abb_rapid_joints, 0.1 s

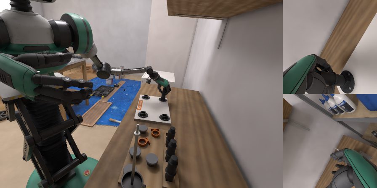R joints 17 16 -4 134 51 -71 94, 456 -58 411, 17 99 -2, 91 -16 -39, 96, tips 15 -12 123, 21 106 124, 4 106 125, -13 107 122, -28 104 102. L joints -10 34 43 87 31 -52 -26, 347 695 85, -1 38 -93, -95 -28 -11, 25, tips 10 -28 123, 20 -67 125, 4 -69 125, -12 -62 122, -27 -64 109. Torso joints 317. Base. Camera 748 -215 503, -51 75 -42, 80 59 9
T_ROB_R: MoveAbsJ [17.1,15.8,-3.9,133.8,50.6,-70.9,94.2], vmax, fine, tool0;
T_ROB_R: g_MoveTo 96.0;
T_ROB_R: Set_thumb [15.0,-12.0,123.1];
T_ROB_R: Set_index [21.1,105.7,124.2];
T_ROB_R: Set_middle [4.0,106.3,125.3];
T_ROB_R: Set_ring [-12.5,106.7,121.6];
T_ROB_R: Set_little [-28.1,104.4,102.2];
T_ROB_L: MoveAbsJ [-9.9,33.7,42.7,87.1,31.4,-51.9,-26.0], vmax, fine, tool0;
T_ROB_L: g_MoveTo 24.8;
T_ROB_L: Set_thumb [10.3,-28.1,122.6];
T_ROB_L: Set_index [20.2,-67.1,124.8];
T_ROB_L: Set_middle [3.8,-68.6,125.0];
T_ROB_L: Set_ring [-12.3,-61.6,121.6];
T_ROB_L: Set_little [-27.4,-63.7,109.3];
Set_torso [317.1];
Set_base [0.0,0.0,0.0];

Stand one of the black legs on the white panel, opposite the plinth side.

T_ROB_R: MoveAbsJ [17.8,15.6,-4.7,133.4,49.8,-71.0,94.6], vmax, fine, tool0;
T_ROB_L: MoveAbsJ [-9.6,34.1,42.1,84.6,32.7,-51.5,-27.1], vmax, fine, tool0;
T_ROB_L: g_MoveTo 23.7;
T_ROB_L: Set_thumb [10.8,-27.6,122.5];
T_ROB_L: Set_middle [3.7,-68.7,125.0];
T_ROB_L: Set_ring [-12.3,-61.6,121.7];
Set_base [0.1,0.0,0.0];
